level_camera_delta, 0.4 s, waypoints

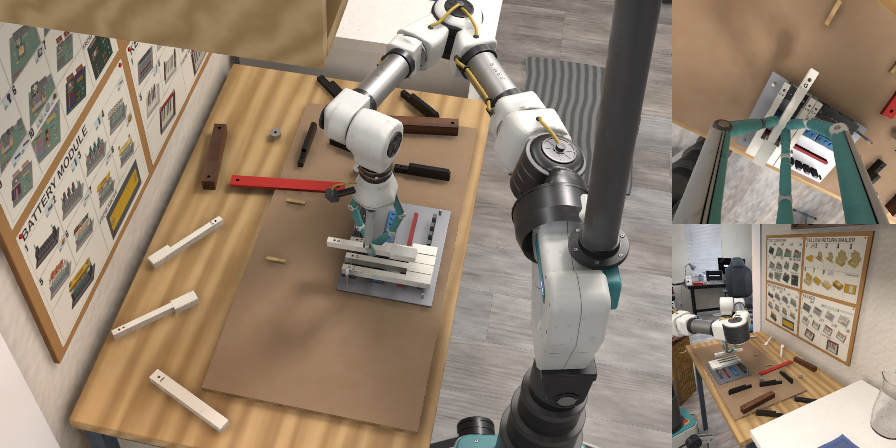R 57 1413 1126, 0 100 -1, 23 1 97, 7, tips 0 -14 199, 5 6 197, -5 6 197. Base. Camera 1513, -1 77 64, 100 1 0

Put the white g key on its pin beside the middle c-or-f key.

R550517566501500500493t500511497i494494497m506493497 B500500500
